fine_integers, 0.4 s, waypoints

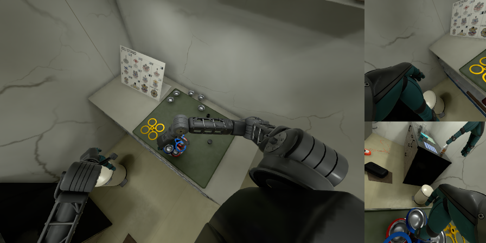R 392 -139 970, -4 -6 -100, 50 86 -7, 42, tips 15 7 124, 15 86 126, 7 43 74, -10 40 66. L 527 102 1107, 0 0 -100, -100 0 0, 96, tips 15 12 123, 21 -106 124, 4 -106 125, -13 -107 122. Base. Camera 201 -48 1673, 29 -35 -89, -76 -65 0
39176,-13919,96968,-8075,-30121,1026,4228,1495,728,12444,1509,8593,12555,667,4319,7383,-983,4005,6606,52653,10206,110689,-22214,22213,6,9600,1504,1197,12309,2111,-10564,12424,396,-10618,12530,-1256,-10690,12154,0,0,0

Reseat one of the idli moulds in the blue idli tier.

39175,-13962,94623,-8096,-30117,1009,4222,1492,935,12444,1510,8403,12555,668,4359,7305,-985,4006,6542,52655,10224,110682,-22220,22215,2,9600,1502,1195,12310,2112,-10562,12425,396,-10616,12531,-1257,-10690,12154,-21,-4,0
